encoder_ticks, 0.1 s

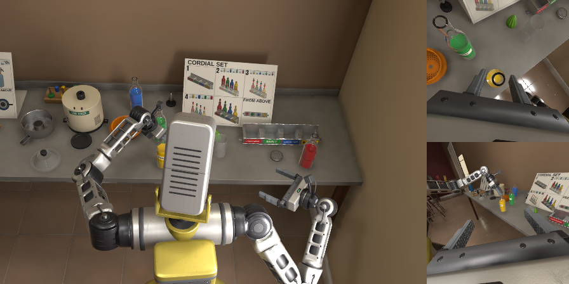R joints -35 26 71 133 -51 82 -53, 249 -324 299, 65 75 -16, 76 -64 7, 110. L joints 70 19 -58 74 -112 78 -8, 593 37 186, 30 -40 -87, -80 -60 0, 50. Torso joints 405. Base. Camera -683 67 1588, 65 -12 -75, -11 -99 6
1652,2347,2855,3565,1467,2984,1440,110,2842,2265,1393,2887,768,2935,1958,50,405,0,0,2048

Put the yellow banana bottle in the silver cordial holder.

1652,2346,2856,3565,1467,2984,1440,110,2836,2256,1387,2875,761,2920,1955,50,405,0,0,2048
